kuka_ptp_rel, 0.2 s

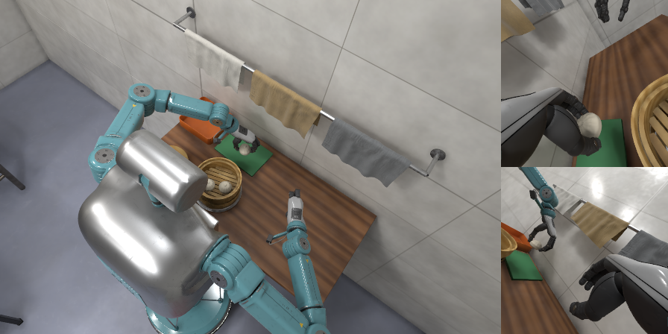R joints -16 73 -6 137 8 -20 55, 417 -232 212, 51 29 -81, 70 41 58, 36, tips 15 22 124, 21 72 126, 4 72 126. L joints 86 34 -96 93 78 -43 7, 521 67 155, 1 0 -100, -57 82 -1, 45, tips 15 -17 124, 21 -77 125, 4 -76 126. Torso joints 366. Base. Camera -128 -382 1372, 42 27 -87, 62 -79 6

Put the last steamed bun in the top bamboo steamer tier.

R: PTP_REL {A1 0.05, A2 -0.09, A3 -0.15, A4 -0.11, A5 -0.05, A6 0.08, A7 -0.06}
R: GRIP(35.9)
L: PTP_REL {A1 0.86, A2 3.59, A3 -1.30, A4 6.59, A5 -0.18, A6 0.05, A7 -0.87}
L: GRIP(29.5)
